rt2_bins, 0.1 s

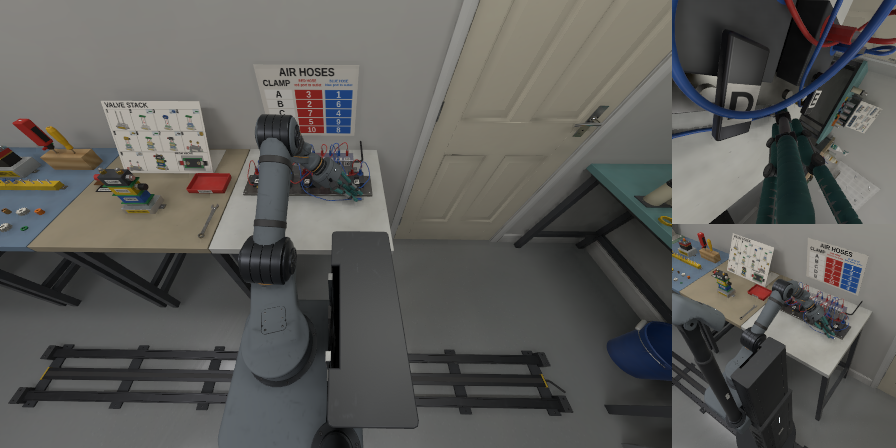R -137 -573 883, -71 -2 -71, -32 -88 35, 21. Base. Head -89 52. Camera -60 94 1542, 1 -62 -79, -100 -1 0

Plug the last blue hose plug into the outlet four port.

0 128 128 127 128 128 128 213 128 128 128 128 128
